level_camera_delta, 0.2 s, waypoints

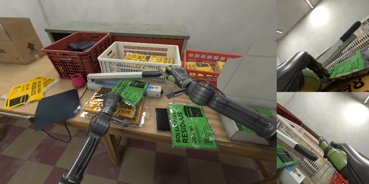R 157 354 502, -13 78 61, -16 -63 76, 0, tips 64 96 80, 23 80 105, 5 84 111, -13 78 106, -31 68 91. L -109 469 499, 12 62 77, -10 78 -62, 0, tips 16 -37 125, 25 -50 126, 6 -49 126, -10 -43 56, -22 -42 51. Base. Head 10 40. Camera 1344, 0 64 76, 100 0 0

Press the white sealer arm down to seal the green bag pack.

R475505542498503499501t500500500i500500500m500500500r500500500l500500500 L497500482t500484494i497509497m500506496r500500500l500500500 B500500500
